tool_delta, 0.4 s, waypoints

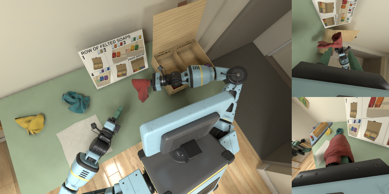R 58 846 352, -94 34 -4, 10 38 92, 4. L -57 802 174, 43 14 89, 7 -99 12, 51. Base. Camera 1868, 10 95 30, 99 -10 0

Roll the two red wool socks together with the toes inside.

R500500499500499567501 L500500500500500500500 B500500500
